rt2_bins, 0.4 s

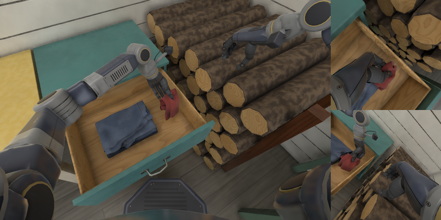R 524 -233 957, 5 5 -100, 76 65 7, 43, tips 15 18 125, 21 76 125, 4 76 126, -12 77 121, -28 78 109. L 512 -23 763, -60 -49 -63, -72 -1 69, 0, tips 21 -42 123, 22 -59 127, 4 -54 126, -12 -50 119, -27 -49 109. Base. Head 0 58. Camera 103 -1 1312, 53 0 -85, 0 -100 0

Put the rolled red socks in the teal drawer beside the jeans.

0 128 128 128 128 128 128 139 128 128 128 128 128 128 128 128 128 128 128 128 128 128 128 131 129 95 128 124 128 255 128 128 128 128 128 128 128 128 128 128 128 128 128 128 128 128 128 128 128 128
